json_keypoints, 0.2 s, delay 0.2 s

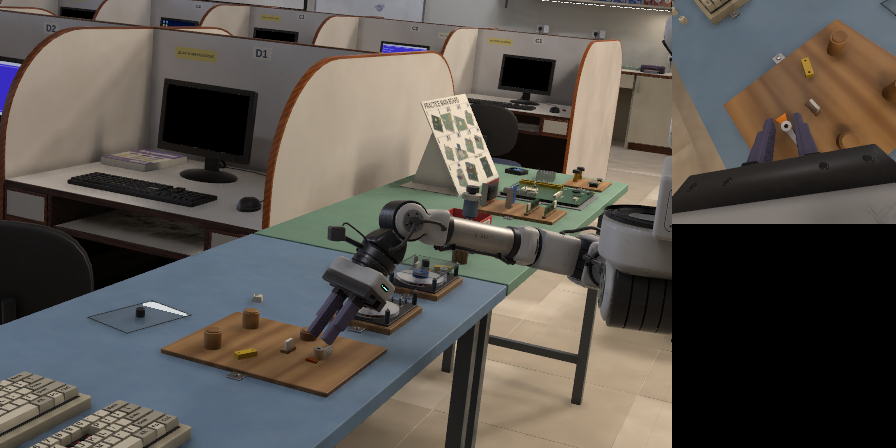R 702 -33 52, 36 54 -76, 83 -56 0, 26. Camera 241 1366 578, 30 -93 -23, -94 -33 8
{"arm": {"points": [658.0, -97.9, 142.6, 682.7, -19.7, 52.0, 720.6, -45.3, 51.9]}}

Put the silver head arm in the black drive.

{"arm": {"points": [660.8, -95.3, 126.0, 685.2, -17.1, 35.4, 723.2, -42.5, 35.2]}}
